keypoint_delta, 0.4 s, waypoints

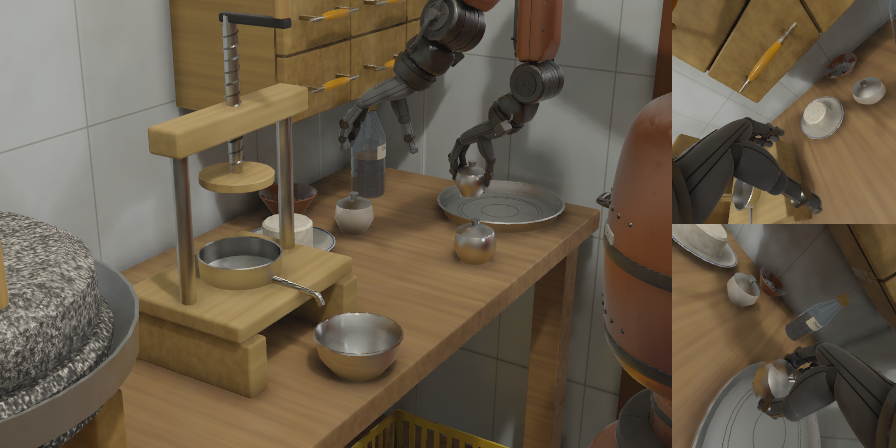R 240 561 1662, -1 100 0, -77 -1 63, 48, tips 13 11 104, 18 71 105, 4 72 105, -11 66 102. L 64 423 1410, 0 100 0, 95 0 -31, 81, tips 13 10 103, 18 -89 104, 3 -89 105, -11 -90 102. Camera 647, 0 36 93, 100 1 0

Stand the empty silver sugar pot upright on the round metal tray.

R594501582480500501520501500t502527493i499484498m500489498r500500500 L500500500
